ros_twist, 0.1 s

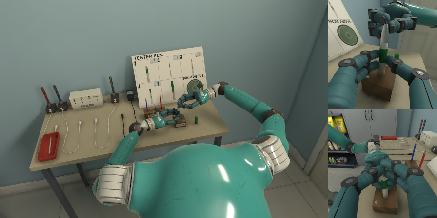R 566 -67 128, -14 98 -17, 99 14 1, 0, tips 0 -3 143, 12 5 145, -12 10 145. L 566 -50 71, 34 -94 -5, -94 -34 0, 7, tips 0 13 145, 12 -11 147, -12 -11 146. Base. Camera -361 136 863, 78 -10 -62, -17 -98 -6

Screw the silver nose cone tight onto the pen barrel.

right_twist: {linear: {x: 0.000, y: 0.000, z: 0.000}, angular: {x: -0.01, y: 0.04, z: -0.55}}
right_gripper: {position: 0.000}
right_thumb: {thumb_x: 0.000, thumb_y: 0.000, thumb_z: 0.000}
right_index: {index_x: 0.000, index_y: -0.010, index_z: -0.005}
right_middle: {middle_x: 0.000, middle_y: 0.000, middle_z: 0.000}
left_twist: {linear: {x: 0.000, y: 0.000, z: 0.000}, angular: {x: 0.00, y: 0.00, z: 0.00}}
left_gripper: {position: 0.000}
left_thumb: {thumb_x: 0.000, thumb_y: 0.000, thumb_z: 0.000}
left_index: {index_x: 0.000, index_y: 0.000, index_z: 0.000}
left_middle: {middle_x: 0.000, middle_y: 0.000, middle_z: 0.000}
cmd_vel: {linear: {x: 0.000, y: 0.000}, angular: {z: 0.00}}
